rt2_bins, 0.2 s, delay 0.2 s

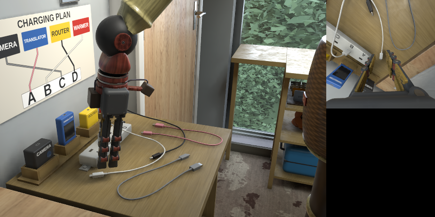R 680 430 58, 15 1 -99, -62 78 -8, 35. Base. Camera 378 1036 457, 24 -89 -39, -96 -26 1

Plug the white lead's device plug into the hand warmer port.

0 128 129 124 131 131 118 187 128 128 128
